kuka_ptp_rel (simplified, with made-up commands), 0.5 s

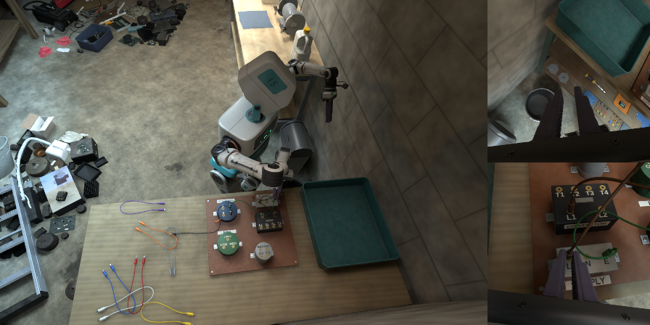R joints 117 6 -120 123 -86 89 -10, 350 -148 88, 27 -51 -82, -88 -48 0, 11. L joints 100 104 -67 124 -64 84 30, 354 365 272, 44 -36 -82, -1 -92 40, 20. Torso joints 376. Base. Camera 494 -768 1411, -27 44 -86, 80 59 6

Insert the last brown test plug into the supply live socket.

R: PTP_REL {A1 -0.20, A2 -0.10, A3 -0.14, A4 -0.01, A5 -0.20, A6 -0.09, A7 0.18}
R: GRIP(0.0)
